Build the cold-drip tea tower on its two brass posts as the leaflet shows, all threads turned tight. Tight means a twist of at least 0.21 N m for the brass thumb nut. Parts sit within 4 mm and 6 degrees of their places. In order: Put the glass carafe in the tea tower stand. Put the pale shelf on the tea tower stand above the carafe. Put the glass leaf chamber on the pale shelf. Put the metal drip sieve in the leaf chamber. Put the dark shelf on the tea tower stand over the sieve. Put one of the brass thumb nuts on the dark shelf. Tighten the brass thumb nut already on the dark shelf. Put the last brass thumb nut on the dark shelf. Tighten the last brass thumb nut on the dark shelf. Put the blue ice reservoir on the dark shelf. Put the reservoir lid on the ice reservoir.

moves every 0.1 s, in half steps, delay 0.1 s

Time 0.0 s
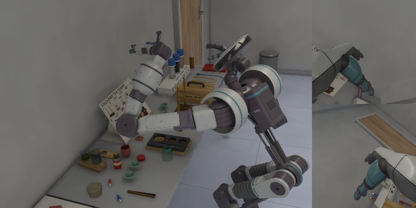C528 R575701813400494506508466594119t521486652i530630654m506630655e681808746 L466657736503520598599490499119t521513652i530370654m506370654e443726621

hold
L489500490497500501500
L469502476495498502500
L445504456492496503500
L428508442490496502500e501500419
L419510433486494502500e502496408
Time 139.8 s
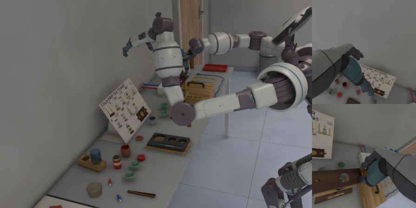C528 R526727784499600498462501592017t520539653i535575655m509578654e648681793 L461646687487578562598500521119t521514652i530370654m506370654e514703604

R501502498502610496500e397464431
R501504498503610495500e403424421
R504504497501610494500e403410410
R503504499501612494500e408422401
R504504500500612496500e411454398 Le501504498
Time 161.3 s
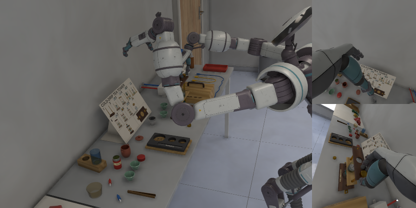C528 R526727784500600500421500439034t521531653i534585655m509585654e654693796 L461646687487578562598500520119t521514652i530370654m506370654e514703604

R500500500500510500500
R500500500500510500500t500504500i500494500m500495500
R500502500500516500500t500504500i500494500m500495500
R501502498500528500500t500504500i500494500m500495500
R501502498500548500500t500499500i500494500m500495500
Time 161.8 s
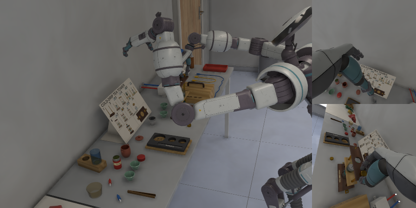C528 R526727784500600500413500451021t521535653i534576655m509577655e657692798 L461646687487578562598500520119t521514652i530370654m506370654e514703604

R501502498501568498500t501501500i500498500m500499500
R501502498500578500500t502507499i499497499m500497499
R503504499502582501500t502513497i499496498m499495497
R503502499502582501500t502516496i499494498m499492496
R503502499500584500500m499491496
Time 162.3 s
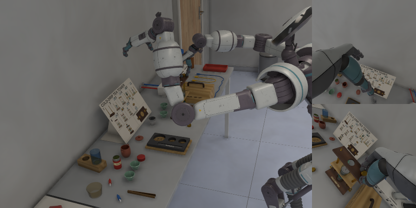C528 R526727784501600500401501514018t521538653i534574655m509578655e664686801 L461646687487578562598500520119t521514652i530370654m506370654e514703604

R500502500500586500500i498493498m500489497
R500502500501594498500
R503504499504604497500e439476471
R503504499504610497500m499491497
R503504499502610496500e409484450
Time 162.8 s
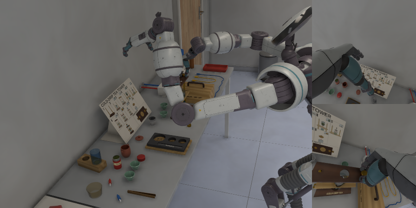C528 R526726784500600499437500578018t522538653i534574655m510578655e656682797 L461646687487578562598500521119t521514652i530370654m506370654e514703604

R503504499501610498500
R504504497502610496500e399468432
R504506497500612496500e404426422
R504506497500612496500t500513497m500490496e405406411
R505506498500612496500e408418404
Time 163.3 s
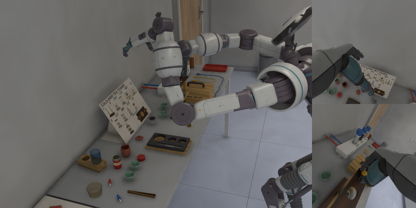C528 R526726784498600499537501593017t522538653i534574655m509577655e629669778 L461646687487578562598500521119t521514652i530370654m506370654e514703604

R505506498500610496500e411452398 Le499506502
R503504499500598496500e421474405 Le499498502
R504506497500582496500e435486414 Le499498502
R504506497499572497500e440488416 Le500500500
R502504496501556498500e450494428
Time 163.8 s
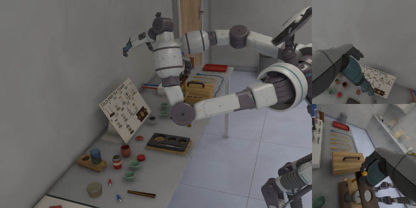C528 R526726784499600499592501538018t521536654i534573655m510576654e611660756 L461646687487578562598500521119t521514652i530370654m506370654e514703604

R500504496501530498500
hold
R502504496
hold
Rt500509498i499497499m499496499
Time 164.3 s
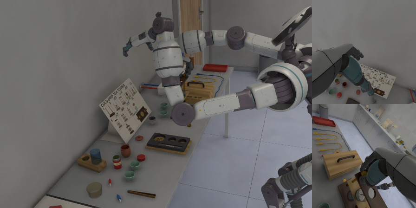C528 R526726784499600500597501526018t521536654i534573655m509576654e608660751 L461646687487578562598500521119t521514652i530370654m506370654e514703604

R500500496498498499500t500501500i500499500m500499500
R500500496498494499500t500499500i500501500m500501500
R500500496498492499500i500501500
R502500496498482499500t499499500i500501500m500501500e511496519
R502500496500464500500t499499500i500501500m500501500e525486536
R502502496500438500500t499495500i499504500m500505500e545482559
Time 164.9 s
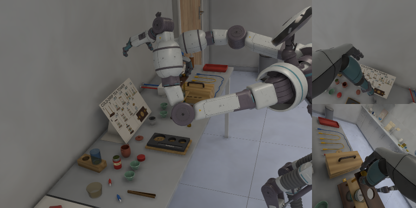C528 R526726784500600500592500539022t521534654i534575655m509578655e611658755 L461646687487578562598500521119t521514652i530370654m506370654e514703604

R502502496500410500500t499493499i500512499m500509499e567478578
R501500498498392499500t500493499i499512499m500510500
R501500498497384501500t500495499i500508499
R502500496497382501500i500501500m500502500e597450575
R504500497499382502500t500501500m500498500e600460574
